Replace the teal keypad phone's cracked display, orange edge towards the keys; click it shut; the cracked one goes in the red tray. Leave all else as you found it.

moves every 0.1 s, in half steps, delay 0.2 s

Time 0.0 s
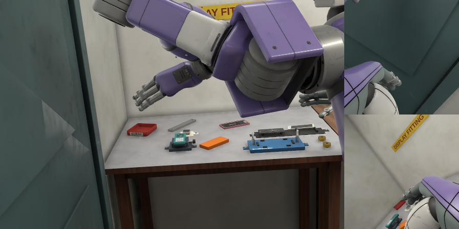C517 R594597554403521485481478596096t515488623i521606624m504606625r487607622e647616467 L481567516453555569580493560096t515512623i521394624m504394625r487393622e472506464

hold
R500494500e511492499 L500494500e514472502
R500478500e527474500 L500480500e540424504
R501462501e534456501 L503462500e558392504
R500450500501500501500e536446503 L501448499e562386500
R500446500e533446503 L499444499500500500500e541412491
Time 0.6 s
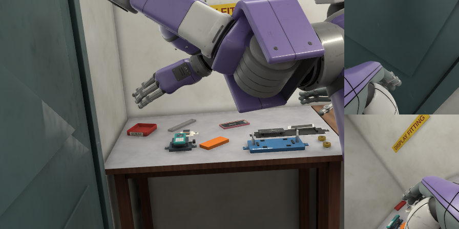C517 R594593554403521485481478596096t515488623i521606624m504606625r487607622e652611468 L481563516453555569580493559096t515512623i521394624m504394625r487393622e479492464

R500446500e529446504 L499446499e519438488
R500458500e523450502 L500458500e505456494
R500470500e515452498 L500470500e502466504
R500486500499500499500e513462495 L500484503e499478510
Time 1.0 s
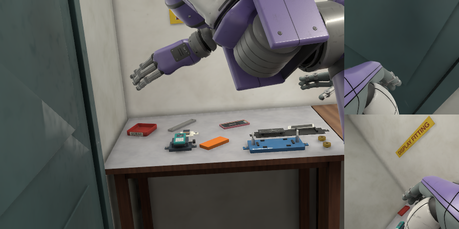C517 R594582554403521485481478596096t515488623i521606624m504606625r487607622e658600468 L481551516453555569580493559096t515512623i521394624m504394625r487393622e485477463

Re508482497 L499498501
hold
hold
hold
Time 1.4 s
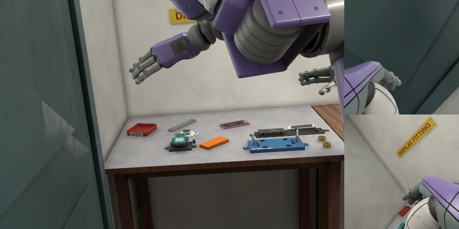C517 R594580554403521485480479596096t515488623i521606624m504606625r487607622e660595468 L480550516453555569580493559096t515512623i521394624m504394625r487393622e484475464

hold
B501499503
B505497509
L501500501 B509494519
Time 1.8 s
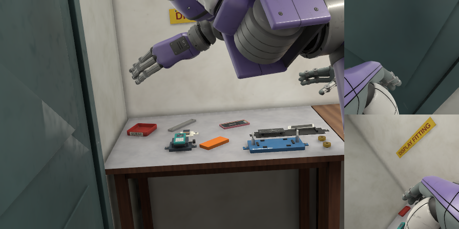C517 R593580554404522485480478596096t515488623i521606624m504606625r487607622e660595468 L480550516453555569580493560096t515512623i521394624m504394625r487393622e484475464

B514492529
B519489539
B523487546
B527485554
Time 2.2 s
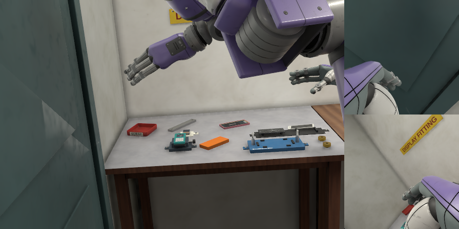C517 R585580560405522477473478594096t515488623i521606624m504606625r487607622e658595480 L475550513448555565575493566096t515512623i521394624m504394625r487393622e483475462

B531483562
B534482568
B537481573
B538480576
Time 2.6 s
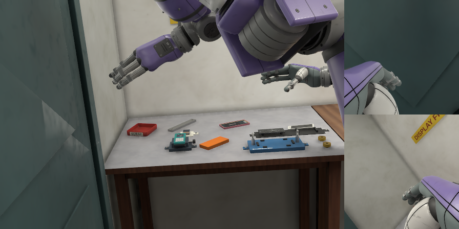C517 R564580572411521460456478587096t515488623i521606624m504606625r487607622e650595507 L464550506437555555562493578096t515512623i521394624m504394625r487393622e482475457

B539479579
B541478582
B542478582
B541479581
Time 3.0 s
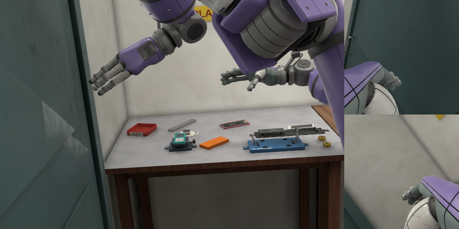C517 R534580581423521440437478574096t515488623i521606624m504606625r487607622e633595538 L452550494426555538542493591096t515512623i521394624m504394625r487393622e481475450

B539480578
B537481575
B535481571
B533482567
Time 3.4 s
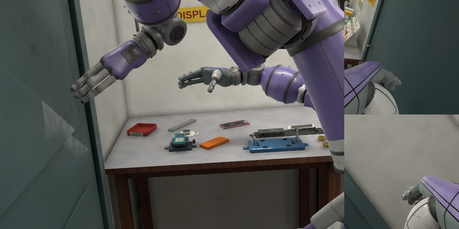C517 R501580584439521424421478557096t515488623i521606624m504606625r487607622e608595565 L443550480419555520519493598096t515512623i521394624m504394625r487393622e481475444

B531483562
B527485553
B523487547
B518490538
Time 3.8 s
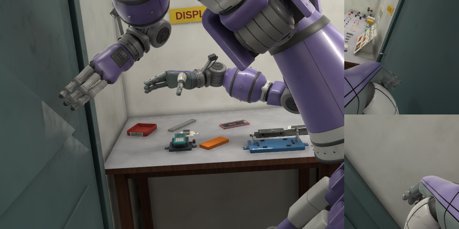C517 R477580580454521414412478542096t515488623i521606624m504606625r487607622e585595582 L439550467416555504501493600096t515512623i521394624m504394625r487393622e483475439

B514492528
B509494518
B504497509
hold
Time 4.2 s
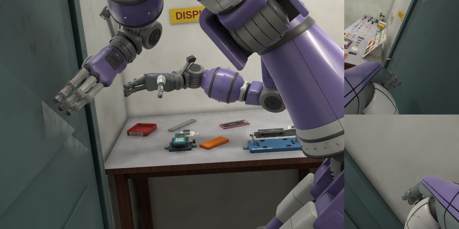C517 R465580577462522410408478533096t515488623i521606624m504606625r487607622e573595588 L437550461416555496491493599096t515512623i521394624m504394625r487393622e484475436

hold
R501500499
hold
hold
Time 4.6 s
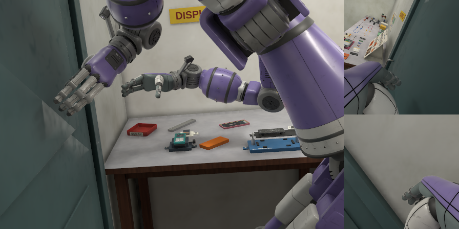C517 R465580576462522410408478533096t515488623i521606624m504606625r487607622e572595588 L438550460416555496491493599096t515512623i521394624m504394625r487393622e484475436

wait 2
Rm500497500
Ri498500500m500480498r500487501
Ri496500500m500453483r500460494
Ri495500500m502444459r502439468
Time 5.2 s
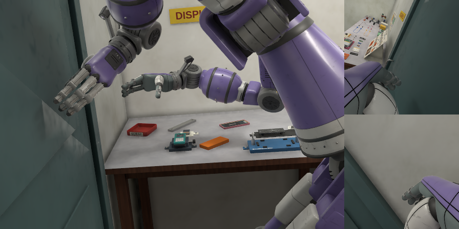C517 R465580576462521410408478533096t515488623i521606624m504605625r487606622e572595588 L438550460416555496491493599096t515512623i521394624m504394625r487393622e484475436

Rm502459454r503448451
Ri498500500m502483466r503474452
hold
hold
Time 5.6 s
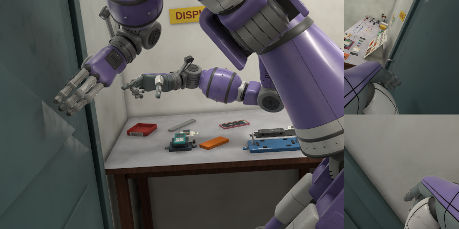C517 R465580576462521410408478533072t515488623i516604624m506545583r490542584e572595588 L438550460416555496491493599096t515512623i521394624m504394625r487393622e484475436

R503504503506500497500t500501500i499499500r500500497
R506508508512502492500t500506501i499493501m500500499
R509514514519502488500t500512501i500489501
R512518516526504486500t500514500i500486499
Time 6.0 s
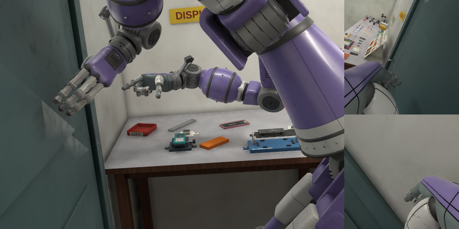C517 R465581577463525411408479533070t515489623i515604624m506543575r490540567e573594590 L437550460416555496491493599096t515512623i521394624m504394625r487393622e484475436

R512520516532504483500t500513496i500486492
R512518516533502481500t500512489i500486485
R512520516533502481500t500512484i501489485
R512522516533504481500t500508488i500497493
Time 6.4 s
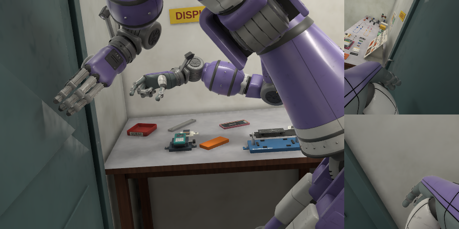C517 R467585580465546419406483531044t515505622i515585621m506544574r490540566e577589598 L438550460416555496491493599096t515512623i521394624m504394625r487393622e484475436

R515522516534504480500t500505492i500498496
R515520516536502481500t500502499i500499500
R513520515535502483500t500506500i501493498m500500498r500500498
R513522515535502483500t500501500i500500499m501500500r500500499
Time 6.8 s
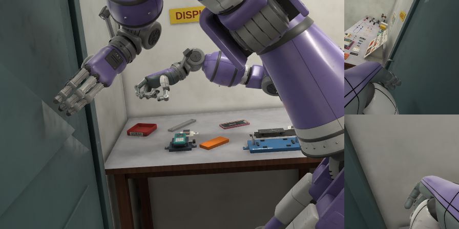C517 R471591584471569434405489530030t516516608i516578609m506544574r490540566e579583606 L438550460416555496491493599096t515512623i521394624m504394625r487393622e484475436

R515522513535502483500t501505498i501496498m500500498r500500498
R516522515535502483500t501498498i500503499m500500501r500500501e492490515
R516520515535504486500t500498499i500502500
R516522515536504484500
